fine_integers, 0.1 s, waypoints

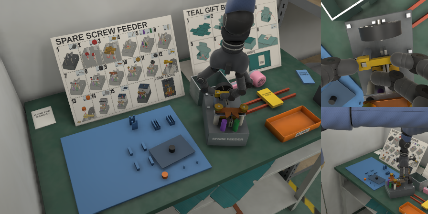R 633 -434 121, 1 0 -100, -85 -52 -1, 30, tips 0 -34 160, 15 31 160, -15 5 158. Base. Camera 268 198 734, 52 -51 -69, -69 -72 0
63296,-43413,12123,-27330,15358,-174,3004,0,-3444,15971,1517,3125,15950,-1517,495,15789,0,0,0

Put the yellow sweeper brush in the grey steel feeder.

63329,-43438,11598,-27241,15469,-105,1580,0,-3187,15900,1517,2646,15728,-1517,469,15770,8,11,10
